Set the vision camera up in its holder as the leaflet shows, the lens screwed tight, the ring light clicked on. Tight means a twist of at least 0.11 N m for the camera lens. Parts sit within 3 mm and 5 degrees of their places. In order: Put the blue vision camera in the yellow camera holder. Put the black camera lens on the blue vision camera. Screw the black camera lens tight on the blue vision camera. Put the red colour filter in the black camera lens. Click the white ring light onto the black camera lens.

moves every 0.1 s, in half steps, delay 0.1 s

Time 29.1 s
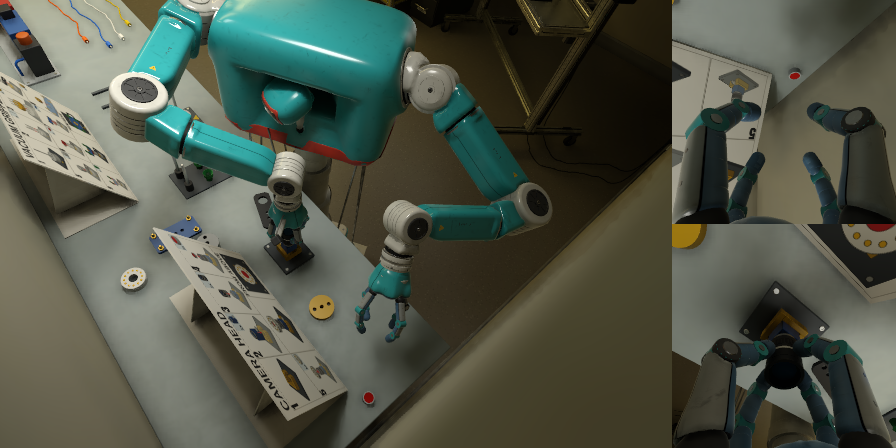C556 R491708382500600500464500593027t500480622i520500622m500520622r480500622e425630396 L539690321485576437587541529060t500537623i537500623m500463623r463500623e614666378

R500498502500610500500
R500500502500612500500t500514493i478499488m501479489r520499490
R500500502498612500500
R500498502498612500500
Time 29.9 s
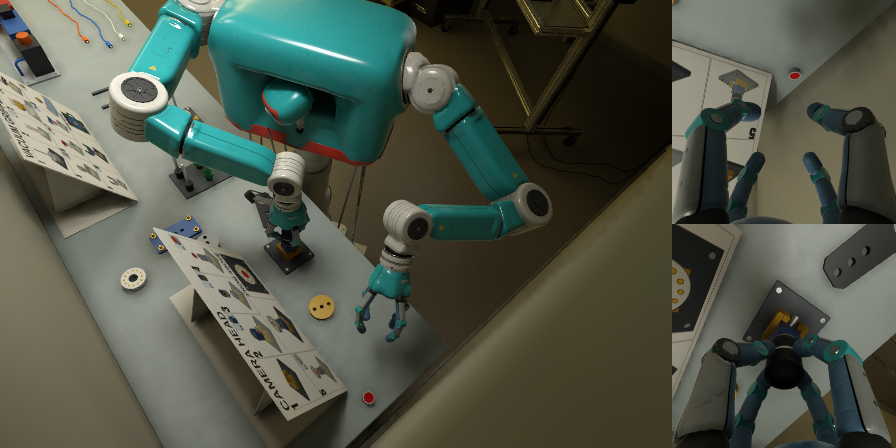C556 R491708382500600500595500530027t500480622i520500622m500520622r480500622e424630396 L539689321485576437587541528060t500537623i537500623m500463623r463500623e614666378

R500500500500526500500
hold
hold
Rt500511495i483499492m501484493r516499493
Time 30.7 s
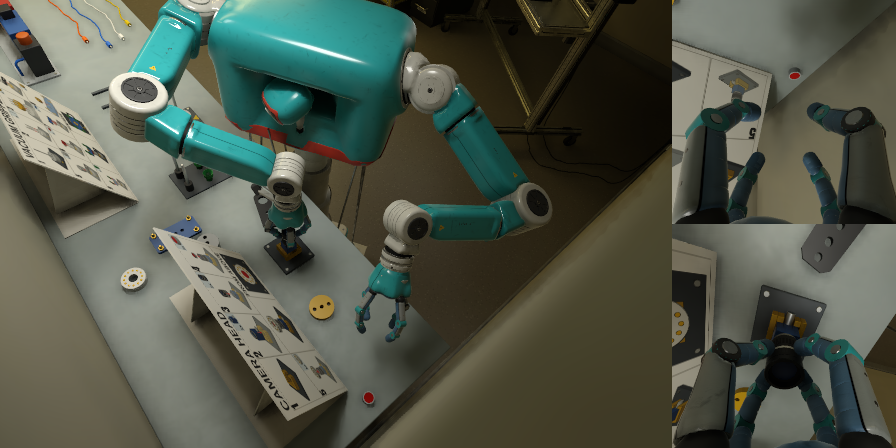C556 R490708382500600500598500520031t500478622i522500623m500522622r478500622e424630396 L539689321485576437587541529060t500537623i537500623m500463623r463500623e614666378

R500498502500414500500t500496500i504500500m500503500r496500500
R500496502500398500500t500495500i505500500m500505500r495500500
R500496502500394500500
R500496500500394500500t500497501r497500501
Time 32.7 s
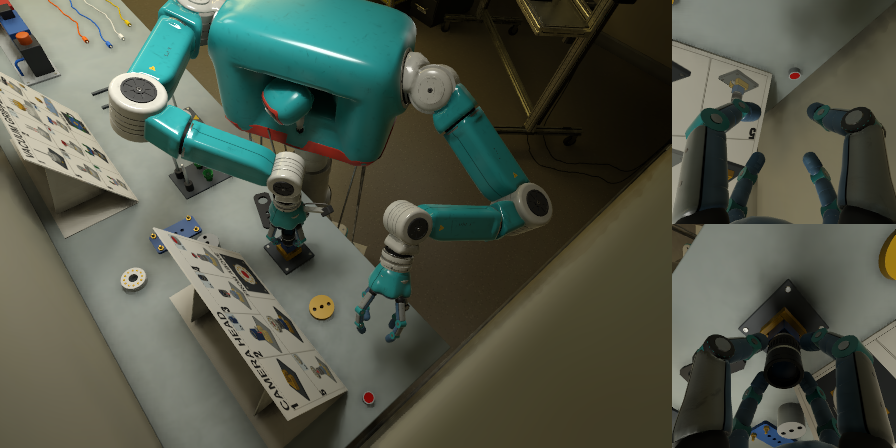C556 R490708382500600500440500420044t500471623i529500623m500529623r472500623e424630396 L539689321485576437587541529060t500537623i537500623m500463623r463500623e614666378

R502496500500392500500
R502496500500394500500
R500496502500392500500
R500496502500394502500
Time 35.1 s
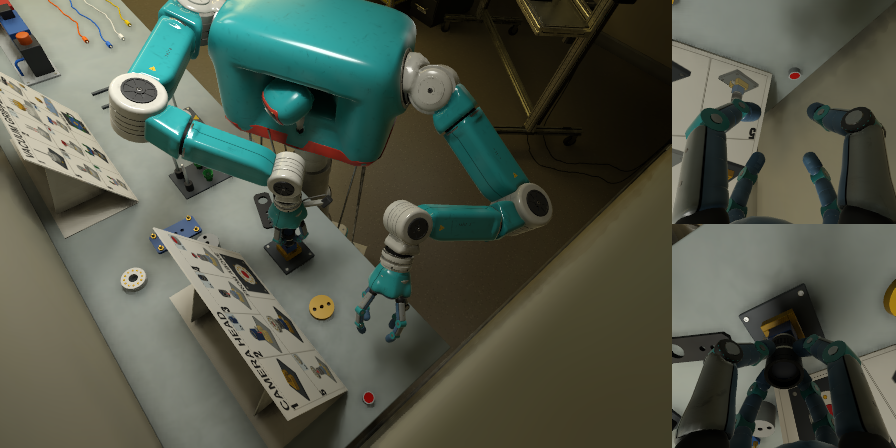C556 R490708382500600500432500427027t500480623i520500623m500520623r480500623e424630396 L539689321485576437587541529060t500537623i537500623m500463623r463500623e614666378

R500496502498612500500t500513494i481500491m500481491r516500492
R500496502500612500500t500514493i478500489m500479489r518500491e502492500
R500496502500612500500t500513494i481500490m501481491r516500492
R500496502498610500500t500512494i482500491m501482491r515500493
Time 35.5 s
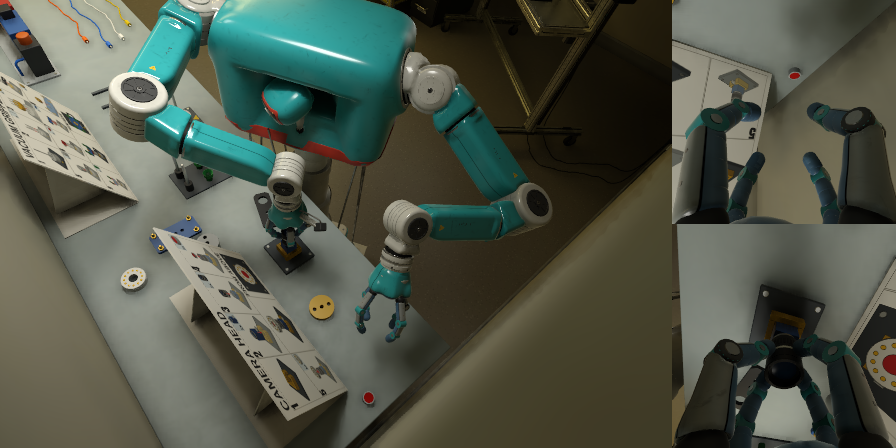C556 R491708382500600500400500501027t500480623i520500623m500521623r480500622e425629396 L539689321485576437587541529060t500537623i537500623m500463623r463500623e614666378

R500496502498610500500t500513494i481500490m501481491r516500492
R500496500500612500500t500512494i482500491m501482491r515500493
R500496500500614500500
R500496502500612500500t500513494i481500490m501481491r516500492
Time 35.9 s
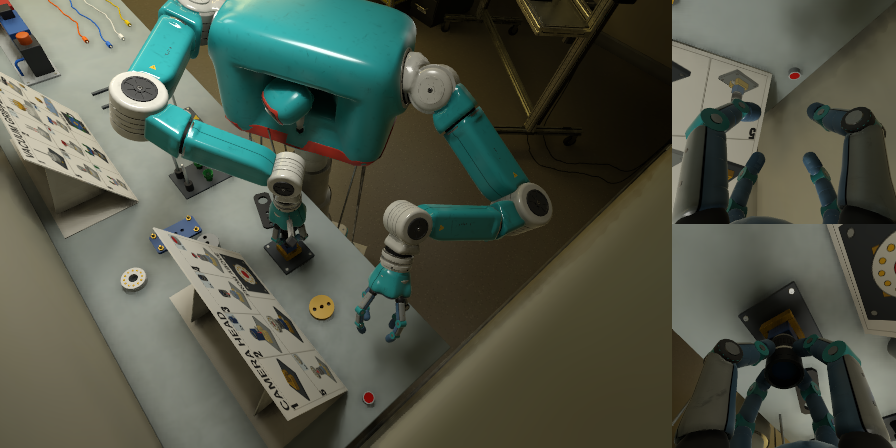C556 R490708382500600500433500574027t500480623i520500623m500521623r479500622e425630396 L539689321485576437587541529060t500537623i537500623m500463623r463500623e614666378

R500496502498612500500t500515493i478500489m501479489r518500491
R500496502498612500500t500513494i481500490m501481491r516500492
R500496502500612500500t500512495i482500491m501482492r515500493
R500496502500612500500m501482492
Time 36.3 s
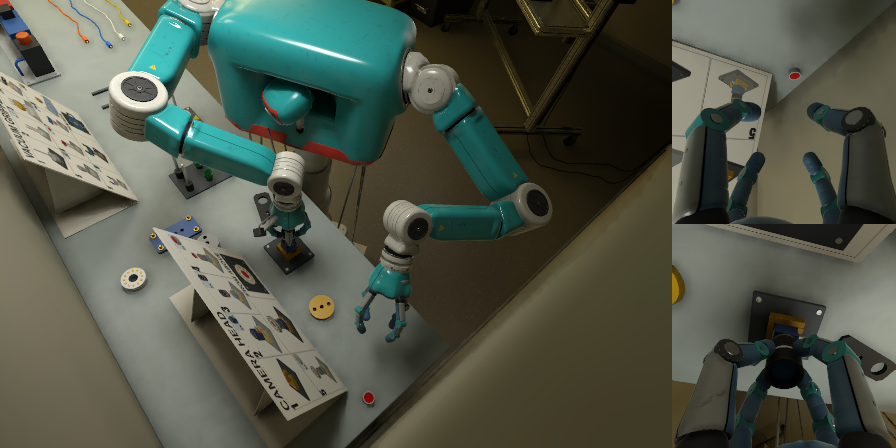C556 R490708382500600500509500600027t500480623i520500623m500521623r479500622e424630396 L539689321485576437587541529060t500537623i537500623m500463623r463500623e614666378

R500496500500612500500
R500496500498610500500t500514493i480500489m501480490r517500491
R500496502500612500500t500512494i482500491m501482491r515500493
R500498502500606500500t500509496i486500494m501486494r511500495
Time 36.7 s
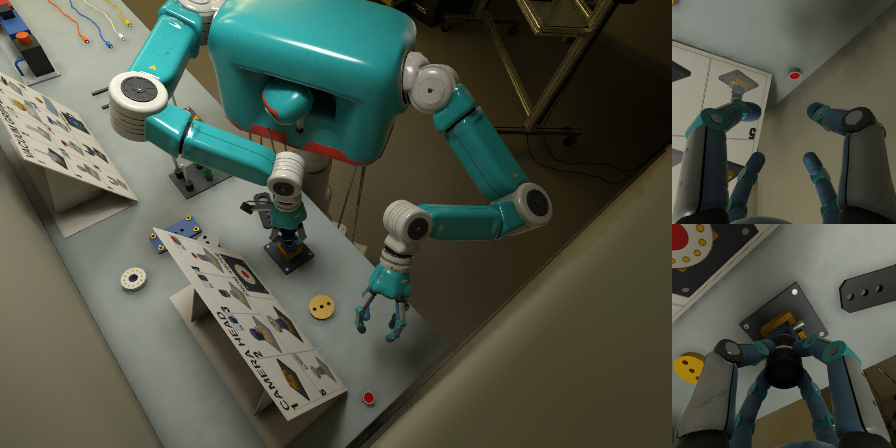C556 R490708382500600500580500560027t500480623i520500623m500521623r479500622e424630396 L539689321485576437587541529060t500537623i537500623m500463623r463500623e614666378

R500496500500566500500t500503499i495500499m500495499r504500499
R500496500500524500500t500499500i501500500m500501500r499500500
Rt500498500i502500500m500502500r498500500
Rt500497500i503500500m500503500r497500500
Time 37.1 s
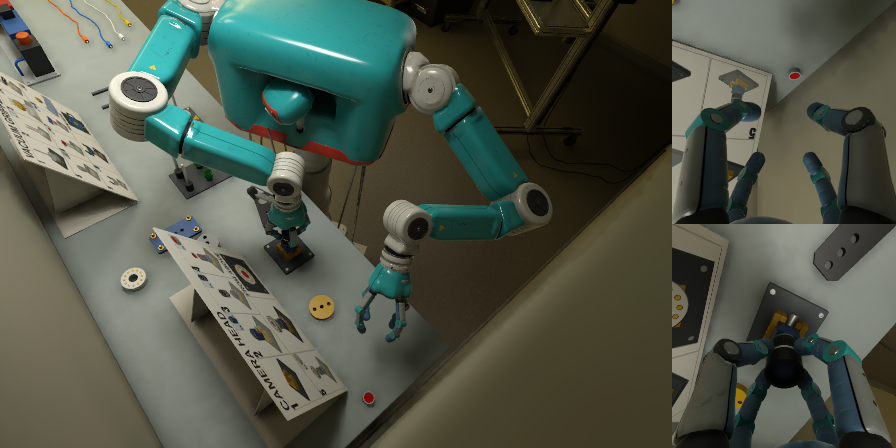C556 R490708382500600500594500534031t500478623i522500624m500523624r478500623e424630396 L539689321485576437587541529060t500537623i537500623m500463623r463500623e614666378

R500498502t500496500i504500500m500504500r496500500
Rt500494500i506500499m500506499r495500500
hold
Rm500503500r497500500
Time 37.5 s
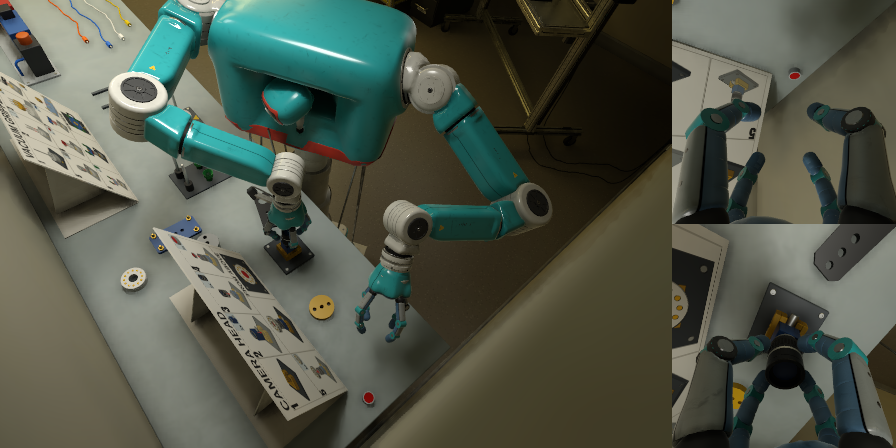C556 R490708382500600500594500534042t500472623i527500623m500528623r473500623e424630396 L539689321485576437587541529060t500537623i537500623m500463623r463500623e614666378

R502496502500476500500
R502496502500432500500
R500496502500400500500
R500496502500390500500
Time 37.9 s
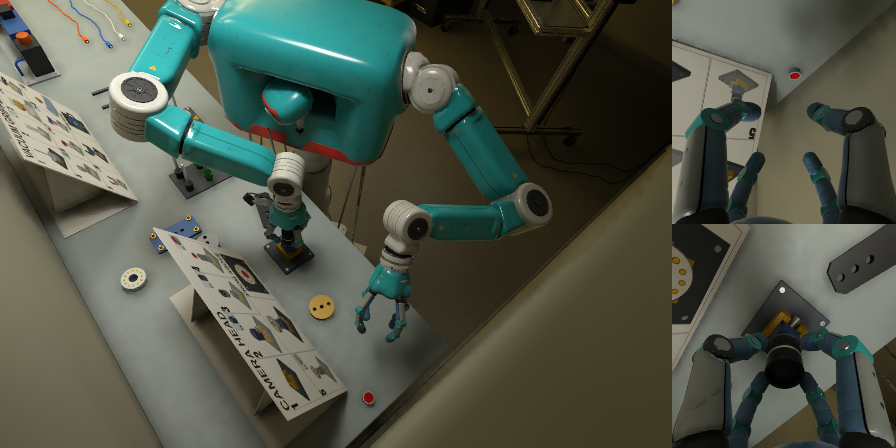C556 R491708382500600500571500570044t500471623i529500623m500529623r472500623e424630396 L539689321485576437587541529060t500537623i537500623m500463623r463500623e614666378

R500496500500390500500
R500496500500388500500
R500496502500386500500
R500496502500388500500
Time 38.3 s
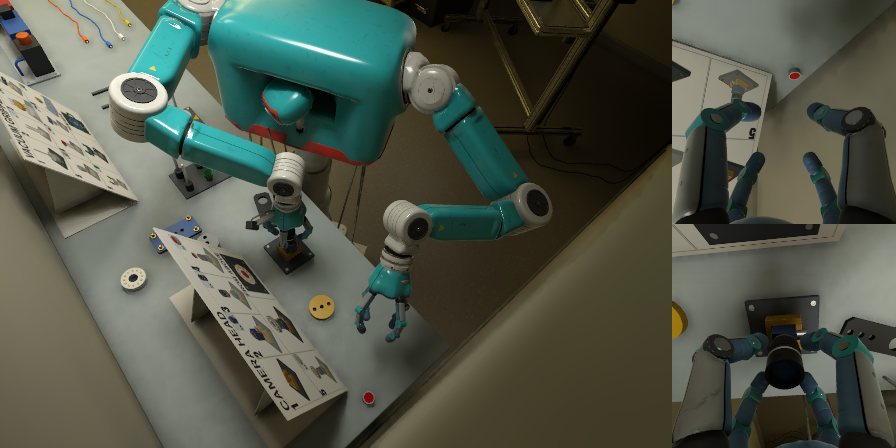C556 R490708382500600500496500600044t500471623i529500623m500529623r472500623e424630396 L539689321485576437587541529060t500537623i537500623m500463623r463500623e614666378

R500496502500390500500
R500496502500388500500
R500496502500388500500e502490500
R500496502500388500500
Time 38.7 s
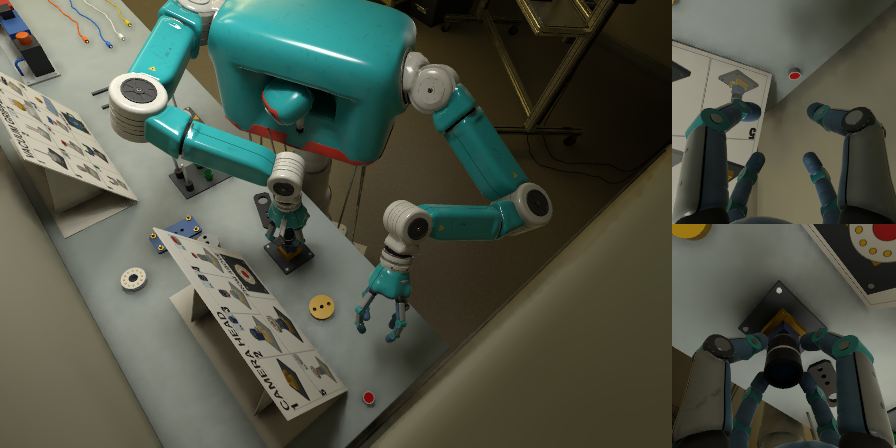C556 R490708382500600500424500565044t500471623i529500623m500529623r472500623e425630396 L539689321485576437587541529060t500537623i537500623m500463623r463500623e614666378

R500496502500388500500
R500496502500388500500
R500496500500388500500
R500496500500388500500
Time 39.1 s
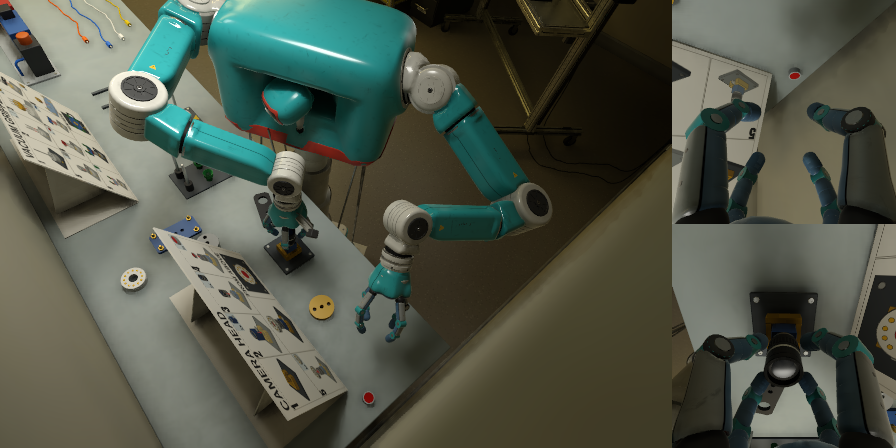C556 R490708382500600500401500488044t500471623i529500623m500529623r471500623e425629396 L539689321485576437587541529060t500537623i537500623m500463623r463500623e614666378

R502496502500388500500
R500496502500390500500
R500496502500390500500
R500496500500388500500
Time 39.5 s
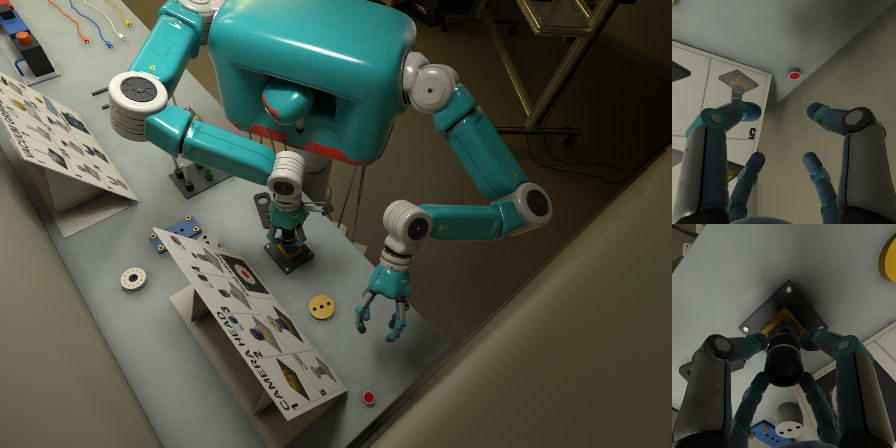C556 R490707382500600500442500419044t500471623i529500623m500529623r471500623e424630396 L539689321485576437587541529060t500537623i537500623m500463623r463500623e614666378

R500496500500388500500
R500496502500388500500
R500496502500388502500
R502496502500388502500
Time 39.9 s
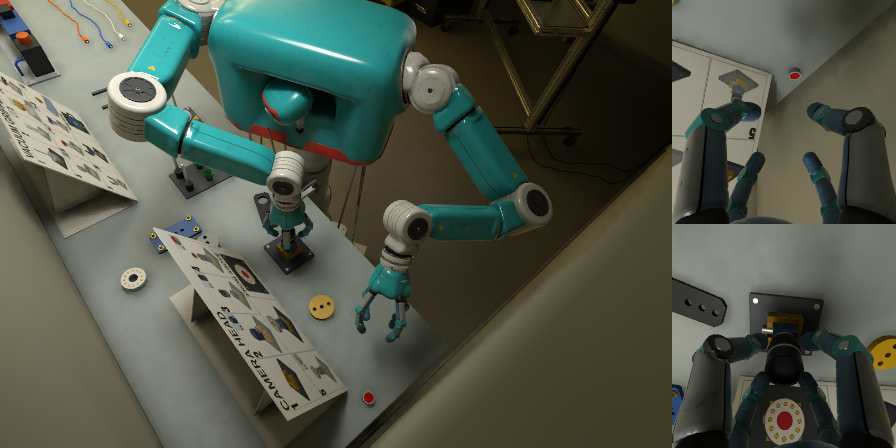C556 R490707382500600500521500402044t500471623i529500623m500529623r471500623e424630396 L539689321485576437587541529060t500537623i537500623m500463623r463500623e614666378

R502496502500414500500t500509500i492500500m500491500r508500500
R500496502500458500500t500502499i498500499m500497499r502500499
R500496500500488500500t500508497i489500497m500488496r511500497
R500496500t500505500i496500500m500495500r504500500
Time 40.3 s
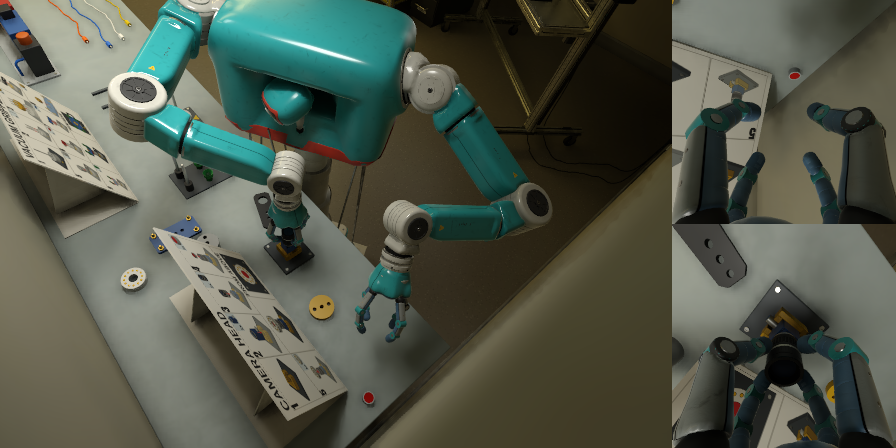C556 R490707382500600500558500418033t500477622i524500622m500523622r477500622e424630396 L539689321485576437587541529060t500537623i537500623m500463623r463500623e614666378

Rt500503501i498500501m500497501
Rt500501499i498500499m500497499r502500499
R500498502t500507495i488500494m500487493r512500494
R500498502500526500500t500514492i479500489m500479488r520500489
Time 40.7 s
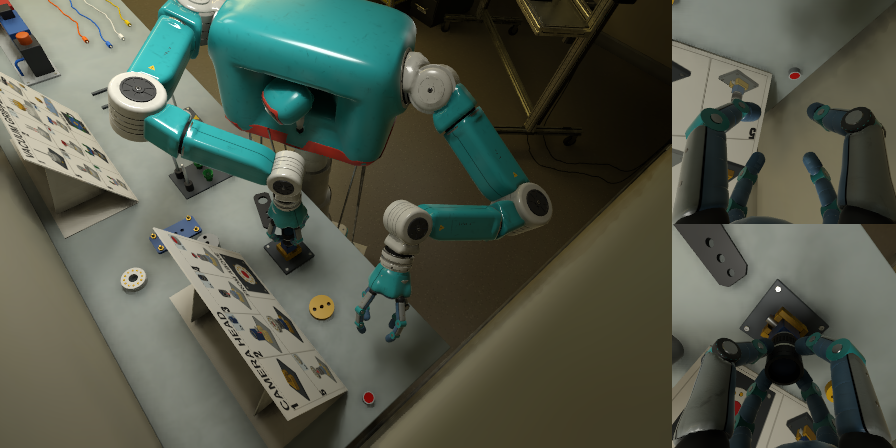C556 R490707382500600500557500418029t500478622i522500622m500520622r479500622e424630396 L539689321485576437587541529060t500537623i537500623m500463623r463500623e614666378

R500496502500570500500t500514493m500479489r520500490
R500496502500600500500i480500490m500481490
R500496502500610500500
R500496502500610500500r518500491
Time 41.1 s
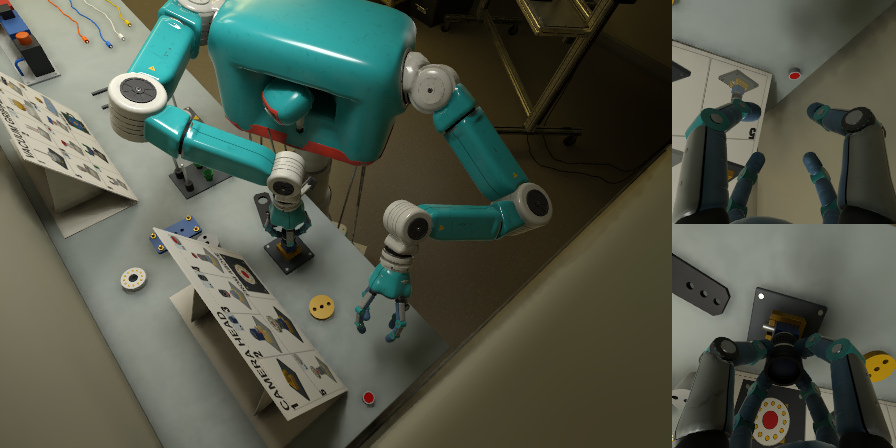C556 R490707382500600500497500400027t500479622i521500621m500519621r481500621e424630396 L539689321485576437587541529060t500537623i537500623m500463623r463500623e614666378

R502496502500612500500
R502496500498612500500e502492500
R500496502498612500500
R500496502500610500500
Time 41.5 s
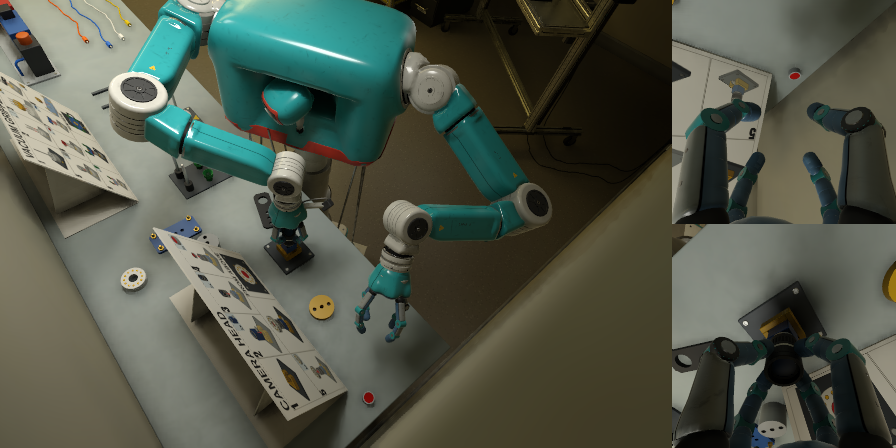C556 R491707382500600500424500435027t500479622i521500621m500519621r481500621e425630396 L539689321485576437587541529060t500537623i537500623m500463623r463500623e614666378

R500496500500612500500
R500496500498612500500
R500496502498612500500
R500496502498612500500
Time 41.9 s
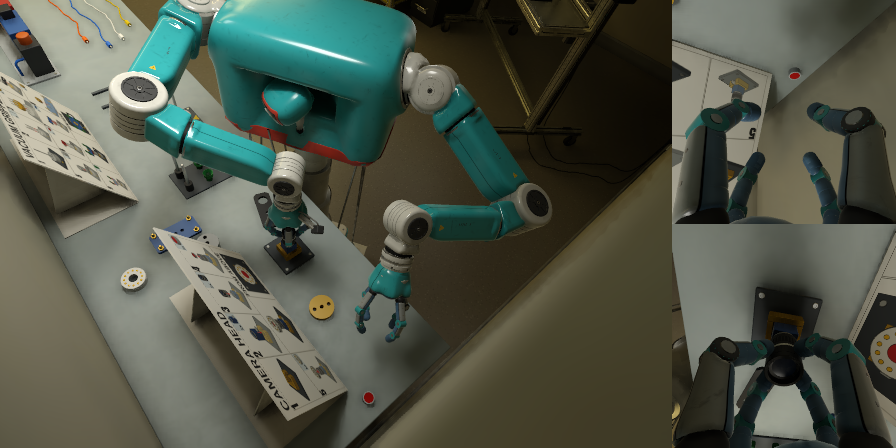C556 R490707382500600500401500512027t500479622i521500621m500519621r481500621e425630396 L539689321485576437587541529060t500537623i537500623m500463623r463500623e614666378

R500496500500612500500
R500496500500612500500
R500496500498612500500
R500496502498612500500
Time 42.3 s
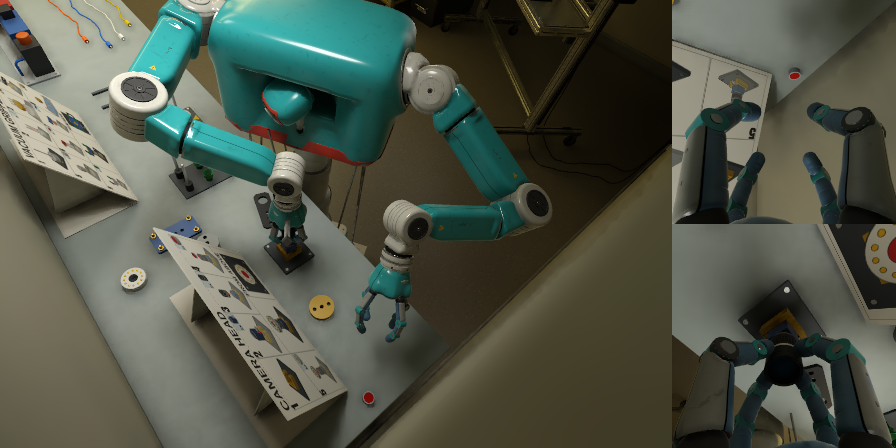C556 R491707382500600500442500581027t500479622i521500621m500519621r481500621e424630396 L539689321485576437587541529060t500537623i537500623m500463623r463500623e614666378

R500496502498612500500
R500496500500612500500
R500496500500612500500
R500496502500612500500
